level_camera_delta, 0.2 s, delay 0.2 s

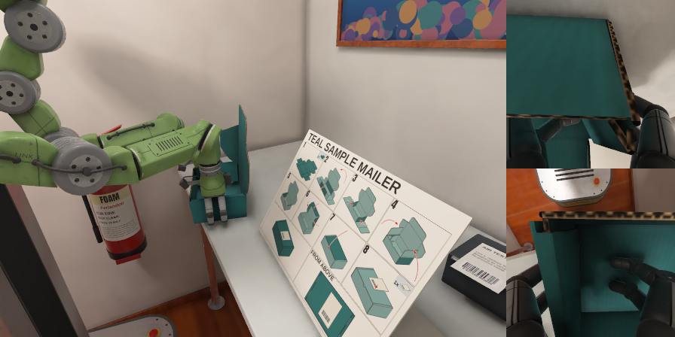R -139 489 734, 0 100 3, -17 -3 99, 50, tips 19 -33 132, 18 33 132, -18 33 132, -18 -33 132. L -141 457 938, 59 80 9, -15 0 99, 40, tips 18 23 131, 18 -33 132, -18 -21 131, -18 20 131. Base. Camera 490, -3 42 91, 100 7 0

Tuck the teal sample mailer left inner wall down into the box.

R497510498497500500507t499500500i500506505m500497501r500505498 L500506504500500500496t500497500i500500500m500500499r500495500 B500500500
